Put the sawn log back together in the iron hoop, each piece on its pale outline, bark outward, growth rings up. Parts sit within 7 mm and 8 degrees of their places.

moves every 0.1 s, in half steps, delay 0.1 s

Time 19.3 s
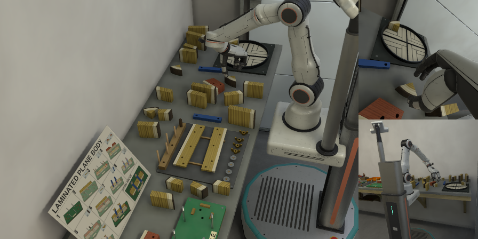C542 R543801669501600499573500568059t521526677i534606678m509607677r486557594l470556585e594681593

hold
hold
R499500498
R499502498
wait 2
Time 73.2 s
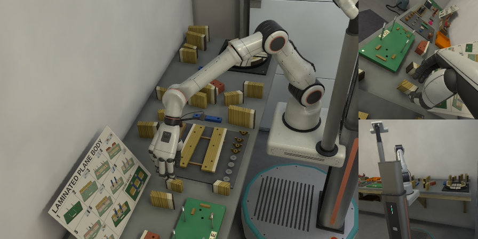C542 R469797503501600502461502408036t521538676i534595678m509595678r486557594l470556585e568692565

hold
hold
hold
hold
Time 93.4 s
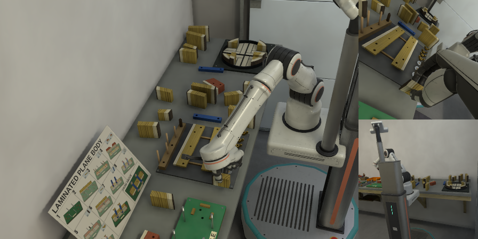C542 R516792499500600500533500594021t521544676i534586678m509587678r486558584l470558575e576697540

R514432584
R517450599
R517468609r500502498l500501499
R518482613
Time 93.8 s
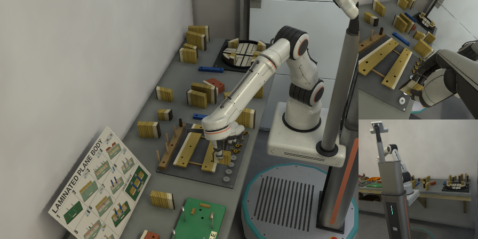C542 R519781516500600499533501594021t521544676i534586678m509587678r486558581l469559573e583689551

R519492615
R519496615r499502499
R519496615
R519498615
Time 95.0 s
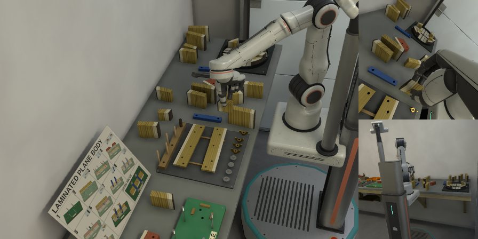C542 R529779589501600498533502594021t521544676i534586678m509587678r485561579l469560573e615678581

R519498615
R519498615
R518496613
R517496616
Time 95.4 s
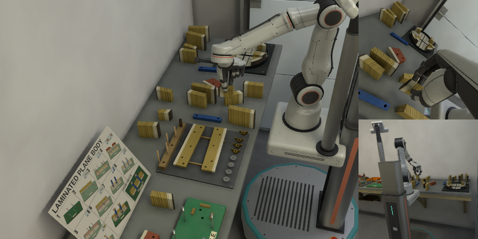C542 R532779613501600498533502594021t521544676i534586678m509587678r485561579l469560573e622679581

R519498615
R519498615
R518498613
R519498615
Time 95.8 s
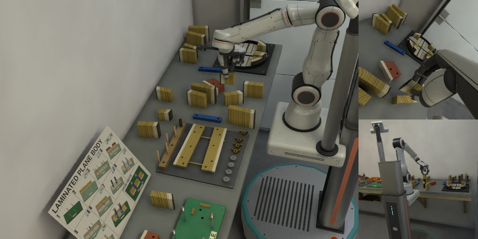C542 R535778638501600498533502594021t521544676i534586678m509587678r485561579l469560573e623679578

R519498615
R519498615
R517496616
R517496616
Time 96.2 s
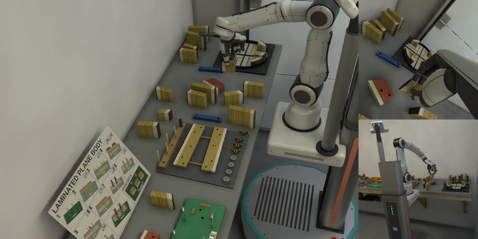C542 R539778665501600498533502594021t521544676i534586678m509587678r485561579l469560573e614678580

R518498613
R519498615
R518498613
R518498613
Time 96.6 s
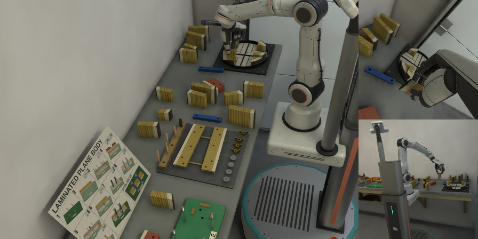C542 R543777690501600498533502594021t521544676i534586678m509587678r485561579l469560573e605679589

R519498615
R519498615
R519498612
R519502612
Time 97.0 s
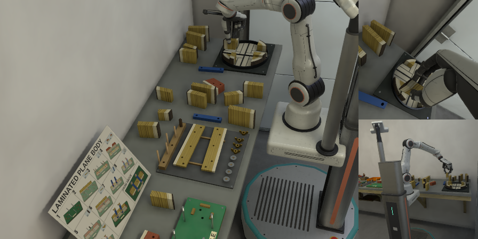C542 R546777714501600498533502594021t521544676i534586678m509587678r485561579l469560573e598682602

R518508613
R517518611
R517534601
R515550585
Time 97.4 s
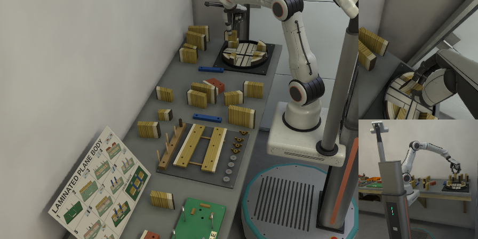C542 R549781738501600498533502594021t521544676i534586678m509587678r485561579l469560573e592690619

R511554559
R504546529
R501530509
R502514499
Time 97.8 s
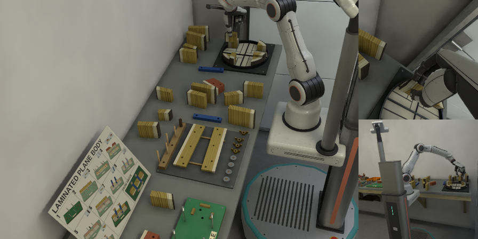C542 R550791746501600498533501594021t521544676i534586678m509587678r485561579l469560573e589695626

hold
hold
hold
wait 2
R499498496
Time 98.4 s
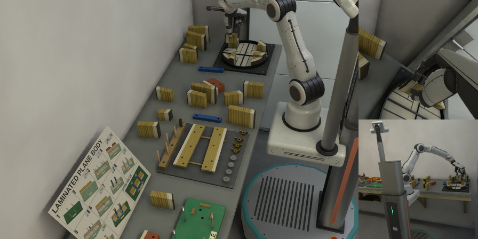C542 R550792746501600499534500594021t521544676i534586678m509587678r485561579l469560573e589695626

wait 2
R502496496
hold
R500498497
R502514499500502500500
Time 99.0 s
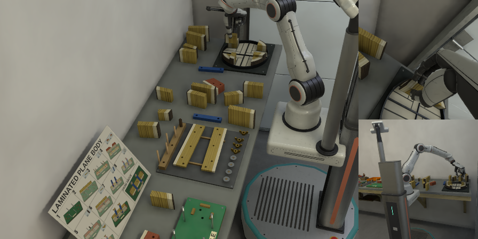C542 R550792746501600499534500594021t521544676i534586678m509587678r485561579l469560573e589694626

R502532499
R502548499500502500500
R500554500
R496542505
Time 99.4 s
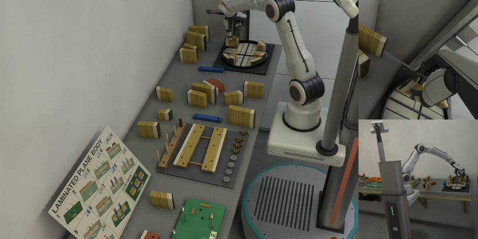C542 R550800746501600499535501594021t521544676i534586678m509587678r485561579l469560573e588697629

R494524509503500500500
R497508507i499495499m499494497
hold
hold
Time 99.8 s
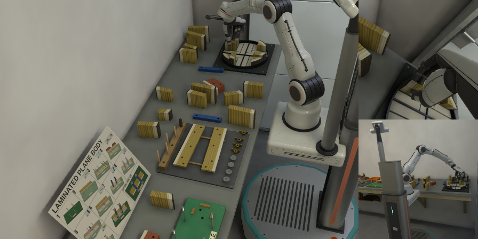C542 R549805748500600500535500594021t521544676i534586678m509587678r485561579l469560573e587699631

Rt501510497i500496499m500495498
Rt500504499i500498499m500498499
Rt500499500i500501500m500501500
Rt500499500
Rt500498500i500502500m500502500
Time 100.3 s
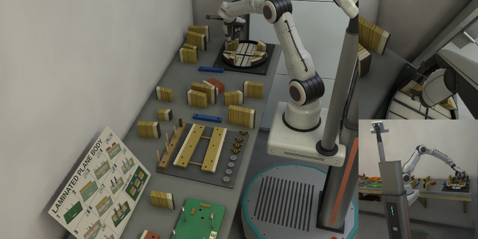C542 R550805748500600500535500594024t520542676i534587678m509588678r485561579l469560573e587699631

Rt500498500i500503500m500502500
Rt500495500i500506500m500506500r500499501l500499501
Rt501496500i500507500m500506500r500498506l501497504
Rt501498500i500505500r500498505l502496506
Ri500502500r500498509l501499505
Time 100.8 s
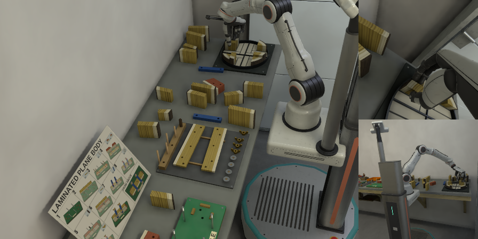C542 R550805748500600500535500594035t521537676i534594678m509594678r485559583l469557575e587699631

Rl501499504
Rr500499507
R500496497r500500503l500500502
Rr500500503l500500502
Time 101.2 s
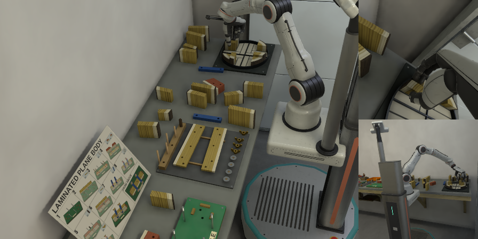C542 R550805748500600500535500594036t521538676i534595678m509595678r486557592l470555581e587699631

R500492497l501500503
R500480497
R495468494l501500502
R474462474500498500500
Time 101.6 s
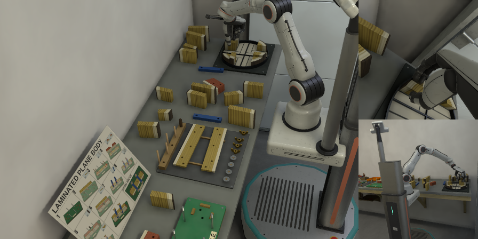C542 R549803748500600500535500594036t521538676i534595678m509595678r486557594l470555584e587698630

R448462452
R427468434500496500500
R420480424
R421490422497496500500
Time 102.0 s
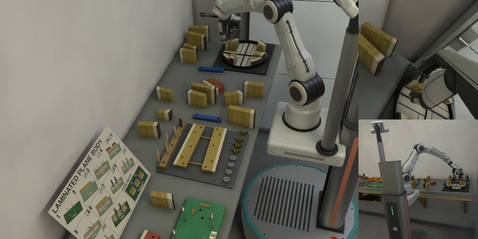C542 R537796737500600501533499594036t521538676i534595678m509595678r486557594l470555584e584694622

R421494422
R423498418498496501500
R423498418500494500500
R426496415
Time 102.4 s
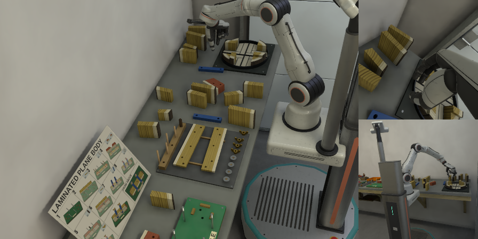C542 R522795722501600500531499595036t521538676i534595678m509595678r486557594l470555584e581692617

R426498415498496501500
R428498414498496501500
R431498412497496500500
R433498411497494500500
